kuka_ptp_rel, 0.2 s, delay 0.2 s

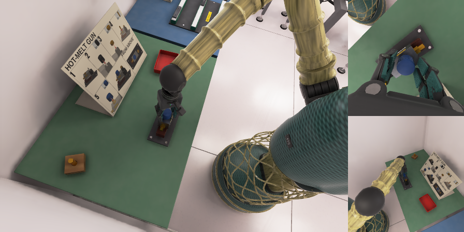R joints 141 18 34 98 -39 -60 114, 751 -92 117, 0 0 -100, 95 30 0, 53. Torso joints 504. Camera 808 286 825, -11 -46 -88, -99 1 12

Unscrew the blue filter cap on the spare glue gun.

PTP_REL {A1 0.09, A2 -0.14, A3 0.03, A4 0.04, A5 0.06, A6 -0.01, A7 0.29}
